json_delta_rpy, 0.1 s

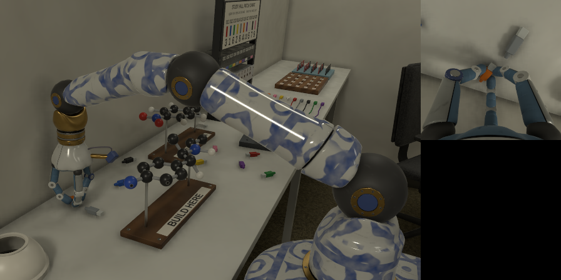R 684 -42 795, 0 0 -100, 8 100 0, 13, tips 0 -18 146, 8 7 146, -12 8 145. Base. Camera 84 649 1306, 34 -87 -36, -92 -39 7

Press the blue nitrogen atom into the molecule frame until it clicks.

{"arm": {"position": {"x": 0.1, "y": -0.5, "z": -0.2}, "rotation": {"roll": 0.0, "pitch": 0.0, "yaw": 1.0}, "grip": 0.00}}
